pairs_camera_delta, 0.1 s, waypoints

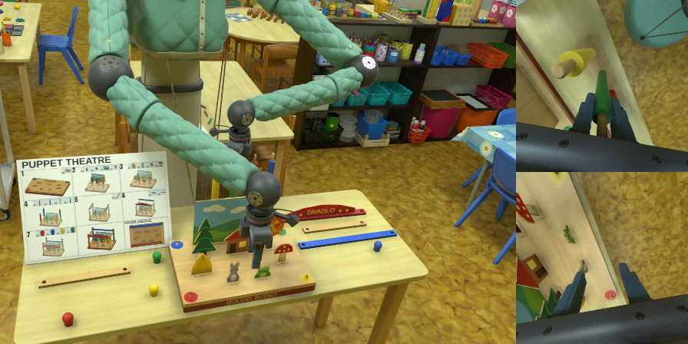R -11 219 1211, -11 84 53, 18 54 -82, 50. L -75 -5 1567, -11 84 52, 34 -46 82, 23. Camera 1006, 11 -84 -53

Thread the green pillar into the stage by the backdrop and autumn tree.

R: position x=+0 y=+0 z=+0 | L: position x=+7 y=-27 z=-20 rotation rx=+0.1 ry=+0.4 rz=+0.5 grip=-22
